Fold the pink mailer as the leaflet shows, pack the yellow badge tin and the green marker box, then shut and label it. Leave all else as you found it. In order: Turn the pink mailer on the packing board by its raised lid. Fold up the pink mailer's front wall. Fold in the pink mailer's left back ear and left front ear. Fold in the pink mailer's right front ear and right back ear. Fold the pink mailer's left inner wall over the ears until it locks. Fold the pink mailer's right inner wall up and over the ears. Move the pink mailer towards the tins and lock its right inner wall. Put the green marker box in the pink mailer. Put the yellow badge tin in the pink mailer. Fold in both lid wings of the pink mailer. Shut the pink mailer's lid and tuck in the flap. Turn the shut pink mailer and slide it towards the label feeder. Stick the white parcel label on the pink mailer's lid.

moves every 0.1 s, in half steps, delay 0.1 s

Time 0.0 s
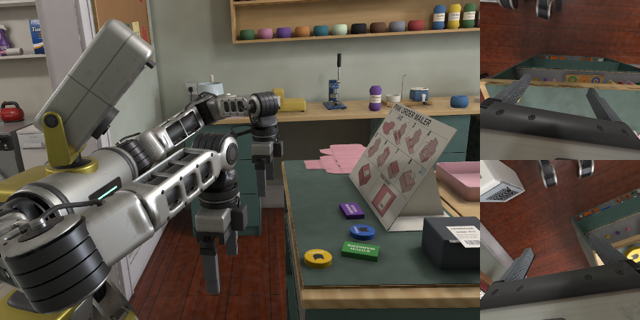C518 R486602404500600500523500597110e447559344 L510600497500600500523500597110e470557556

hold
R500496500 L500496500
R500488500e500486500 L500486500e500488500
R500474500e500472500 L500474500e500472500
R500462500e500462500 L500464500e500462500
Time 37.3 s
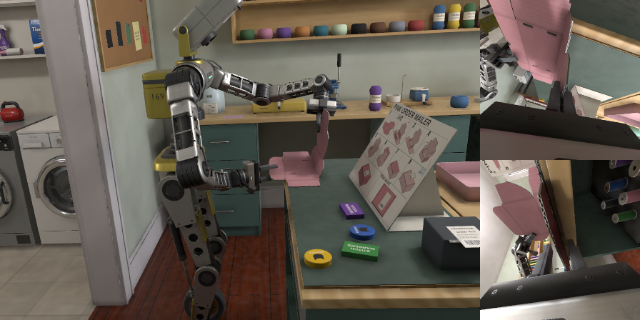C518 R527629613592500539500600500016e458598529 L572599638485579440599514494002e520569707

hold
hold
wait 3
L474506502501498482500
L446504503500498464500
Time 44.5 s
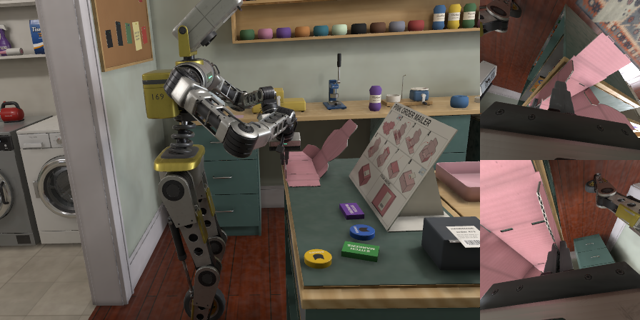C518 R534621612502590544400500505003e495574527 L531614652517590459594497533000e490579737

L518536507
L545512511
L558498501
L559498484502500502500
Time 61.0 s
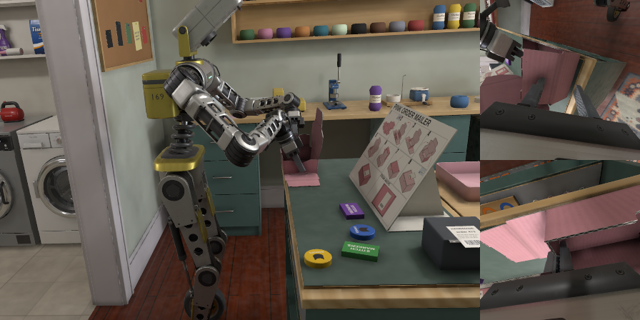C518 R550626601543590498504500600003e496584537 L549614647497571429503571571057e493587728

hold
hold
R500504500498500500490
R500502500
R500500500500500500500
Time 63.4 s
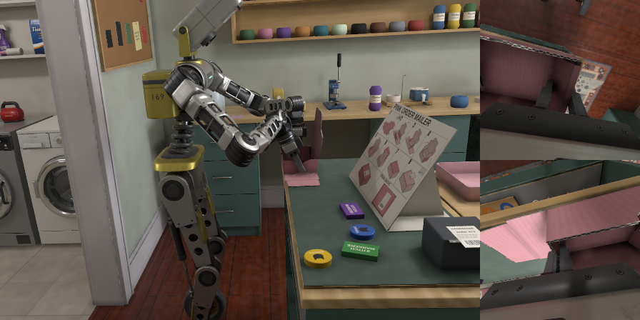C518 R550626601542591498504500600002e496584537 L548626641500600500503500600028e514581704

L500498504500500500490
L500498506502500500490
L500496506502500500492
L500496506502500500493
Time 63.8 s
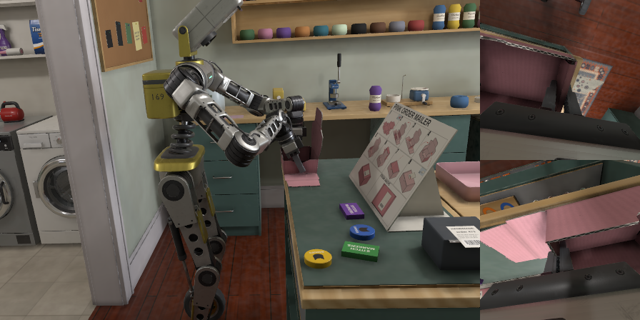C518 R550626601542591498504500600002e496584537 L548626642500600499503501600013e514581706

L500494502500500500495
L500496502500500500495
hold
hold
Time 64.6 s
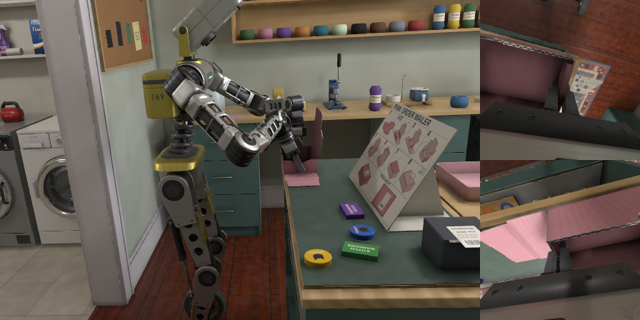C518 R550626601542591498504500600002e496584537 L548626643500600500503500600009e514581706

L500522500
L500528500
L500534500
L500540502e494508504
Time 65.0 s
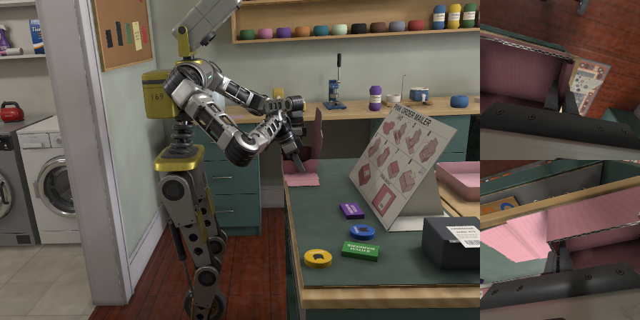C518 R550626601542591498504500600002e496584537 L548626643500600500503500600009e514581706

L500546502
L500548502
L498544502
L498538502500498504514
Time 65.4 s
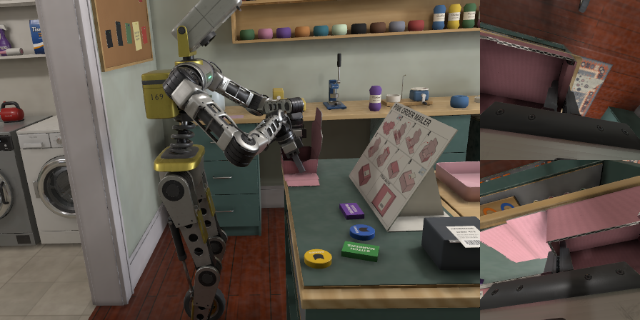C518 R550626601542591498504500600002e496585537 L548627643502600500504500600009e514581706

L498530502
L498522502
L500502500
L500492498
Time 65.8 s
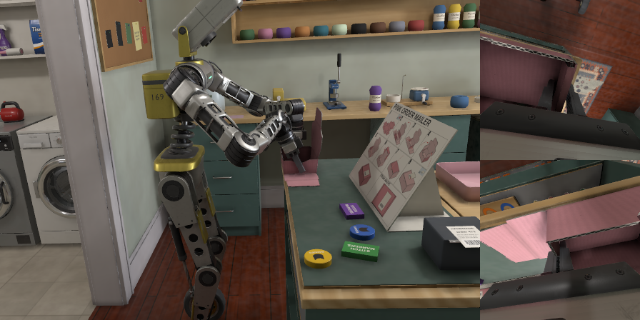C518 R550626601542591498504500600002e496585537 L548629643500600500503500600023e513582706

L500464498
L500438500
L500428500e524456507
L500432500502500500500e531442508
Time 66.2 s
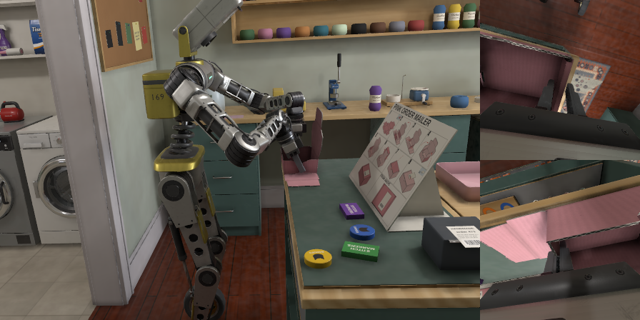C518 R550626601542591498504500600002e496585537 L548620643500600500503500600024e515579706

L498456498512500499500e532444492
R498502500 L496482496522500501500e530456472
L498496496518500501500e519476475
L500500498
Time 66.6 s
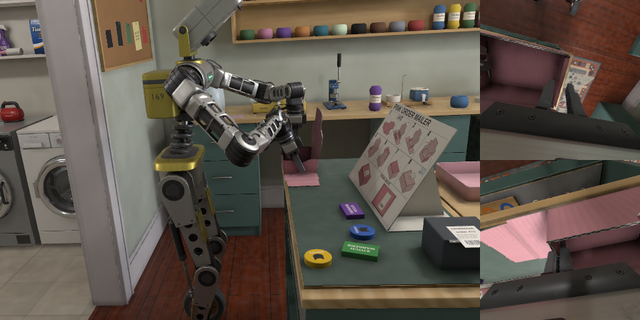C518 R550626601542591498504500600002e496584537 L548611643500599510503490599024e522568705

hold
L500500500500500500492
hold
L500500500500500500494
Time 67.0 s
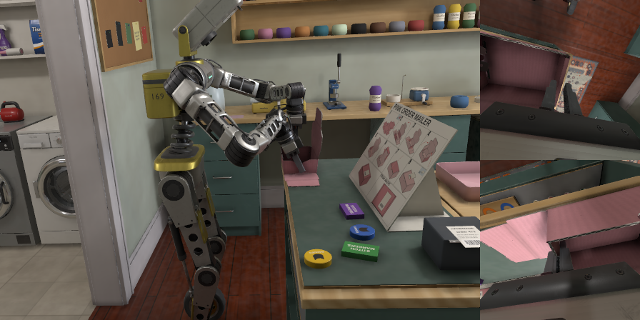C518 R550626601542591498504500600002e496584537 L548611643500599512503488599016e523567703

hold
L500500500500500498497
hold
L500504500500500500497
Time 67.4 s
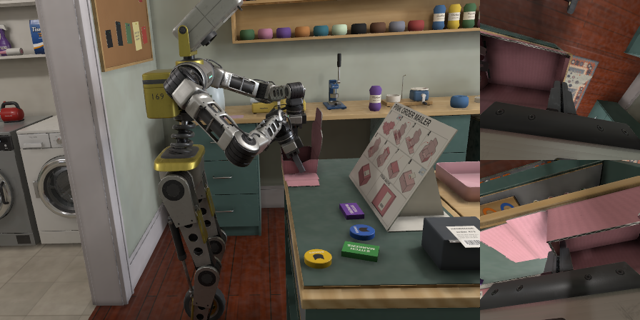C518 R550626601542591498504500600002e496584537 L548611643501599512503488599002e523567703

L500510500
L500516500e502494504
L500518500e502490506
L502516500e502492504
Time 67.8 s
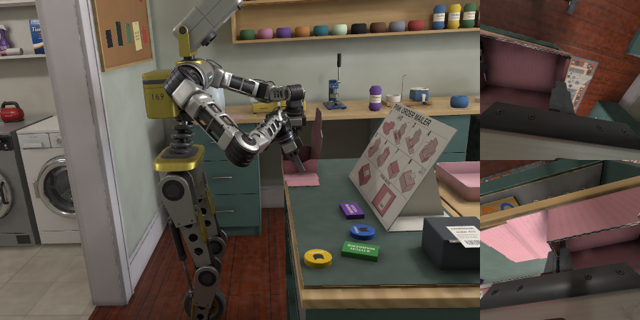C518 R550626601542591498504500600002e496584537 L548614643501599512503488599000e523567703

L500516500
L500522500
L500528502
L500532502
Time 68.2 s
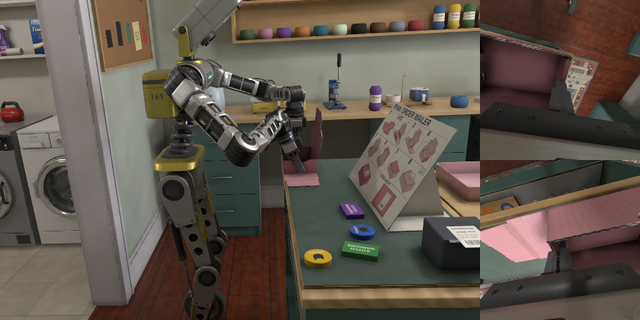C518 R550626601542591498504500600002e496584537 L548615642501599512503488599000e523565704

L500534502
hold
hold
L500510502
L498490502496500500524
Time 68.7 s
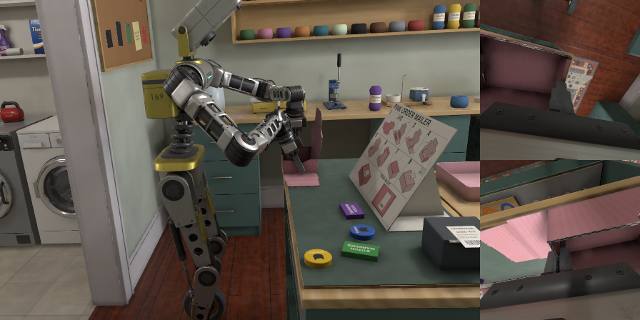C518 R550626601542591498504500600002e496584537 L548615642501599512503488599000e523565703

L500482504486500501500
L504484506478500499500
L504494506484500499500
L500502502
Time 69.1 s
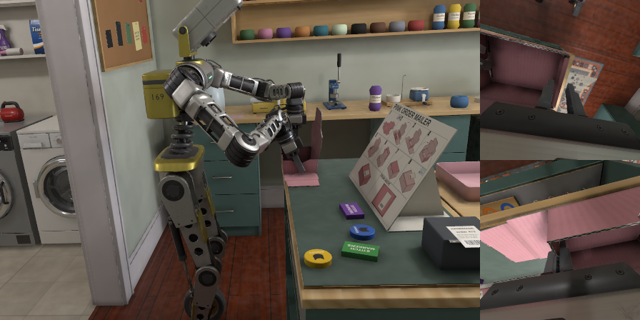C518 R550626601542591498504500600002e496585537 L548612643500600503503497600024e522566708

L500520498
L500540500
L500550500
L500548500
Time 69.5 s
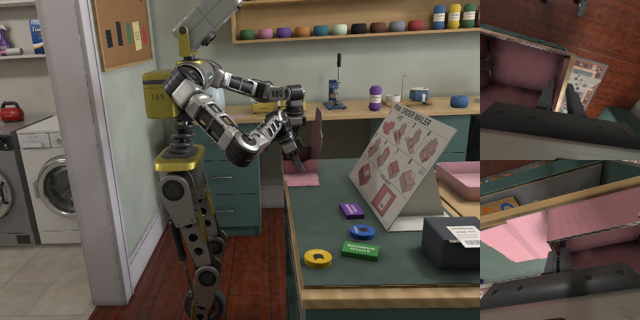C518 R550626601542591498504500600002e496584537 L548616643500600500503500600024e520568710

L500536500
L500522500
hold
L500502500500500500476
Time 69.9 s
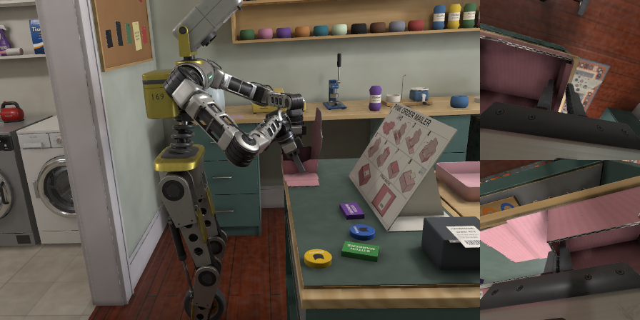C518 R550626601542591498504500600002e496584537 L548624643500600500503500600024e519571709

hold
hold
hold
R500500500500500500524
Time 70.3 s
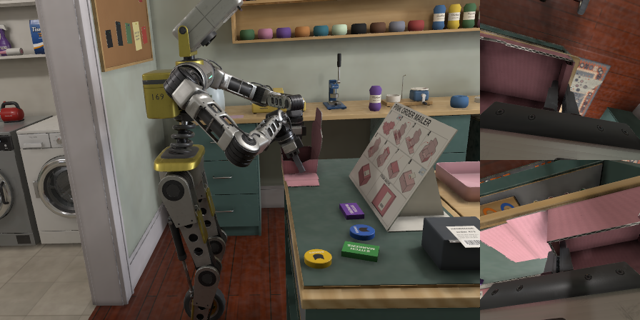C518 R550626601542591498504500600002e496584537 L548625643500600500503500600009e519571709

hold
hold
hold
R498492500
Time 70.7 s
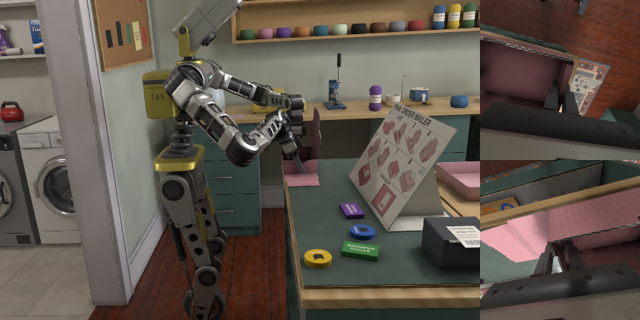C518 R550626601542591498504500600026e496584537 L548625643500600500503500600009e519571709

R480452499500498500500
R463410492504496504500 L500500500498500500500
R472398466527494516500e484454439 L500500502486500501500
R490400440552490531491 L500500504474500502500
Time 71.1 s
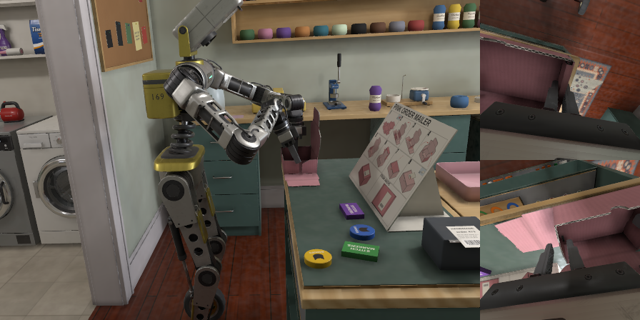C518 R544613599540592503502496600026e496582535 L548625643500600498503502600009e518571709

R503408422564486538500 L500500504468500502500
R509424409566486538492 L500500504466500500500
R508466397558488531500 L500500506466500500500
R506514393545490523492 L500500506468500502500
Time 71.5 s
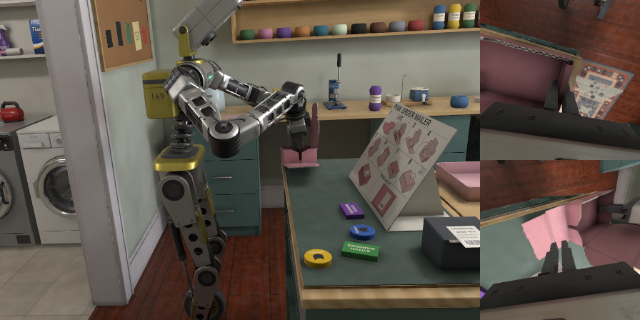C518 R545595581513587548500452588008e484570516 L548625645500597474503526597009e512573719

R503550424529494514500 L500500504480500501500
R502568466514496507526
R500566504506498504500 L500500500
R500552528 L500500500500500500500
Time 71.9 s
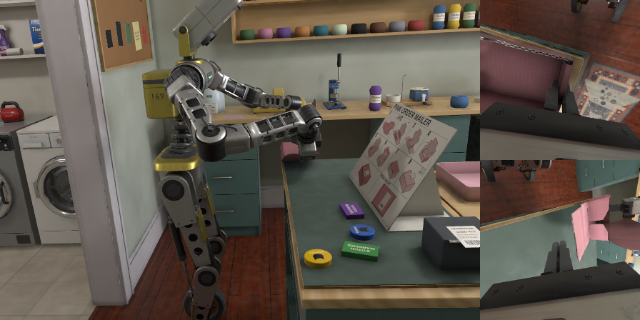C518 R546606568502577564502436577018e476571512 L548625645499593463503537593009e507575725

R500530526
R501510512
hold
hold
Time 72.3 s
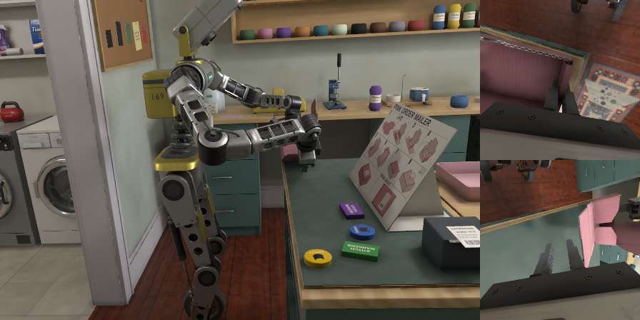C518 R546612572502576565502435576026e476575514 L548625645499593463503537593009e507575725

R499504514502500500516
R500506528506500500532 L500500500502500500500
R500506534510500501500 L500500498514500499500e519490485
R501508544510500501500 L499500488524500499500
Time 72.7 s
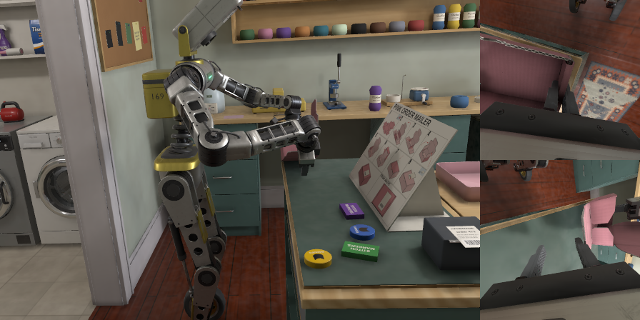C518 R546612575503574567502433574058e476576515 L548625646499594466503534594009e508575725

R500508566506500500500 L499500486528500500500
R500504594504498500500 L499500484526500500500
R500510596 L499502484522500499500
R501512576 L499502486520500499500
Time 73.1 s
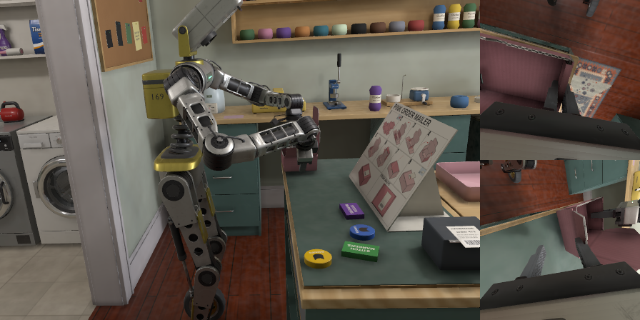C518 R546613589502571571502429571058e479580519 L548625645500600491503509600009e515572715

R500508542500500500500 L500500492516500499500
R501500516 L500500496
R500496508
hold
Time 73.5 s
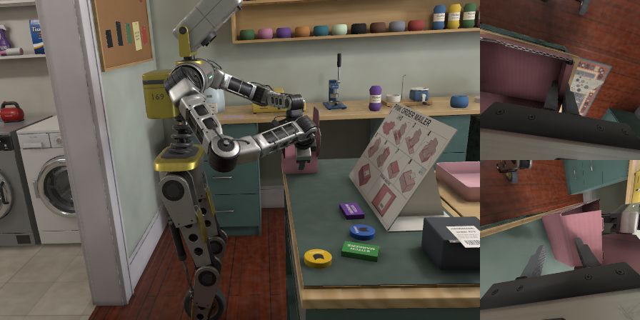C518 R547614597502571570503430571057e482583524 L548624644500600499503501600009e518571710

hold
R501502518496500500500
R500506532488500501497
R500510536472498500500
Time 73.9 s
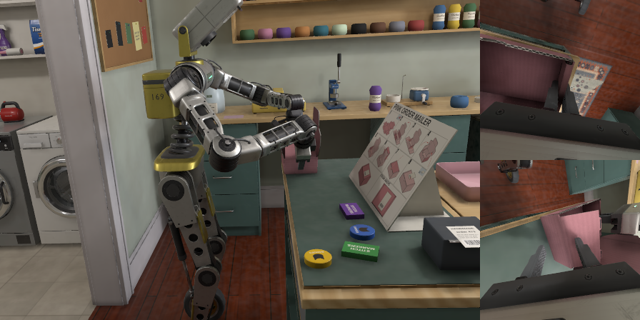C518 R547615599502573568503432573057e483583524 L548625644500600499503501600009e518571710

R500514532456498501490
R499518520444500501500
R500520508438500502492 L500500496500500500500
R500522500438500502500
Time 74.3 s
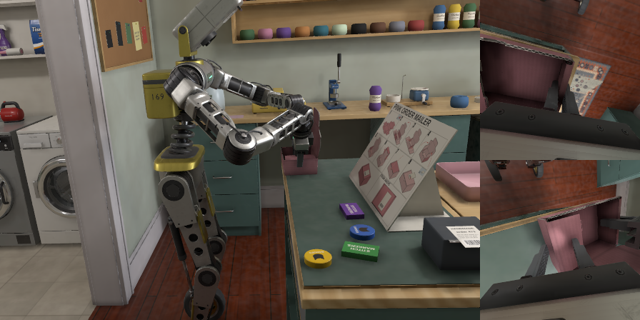C518 R547618604501592539502461592039e494581531 L548625644500600500503500600009e519571710

R502524498442500501497 L500500498
R502526494458500503500
R500528494476500501496
R500528492488500501500
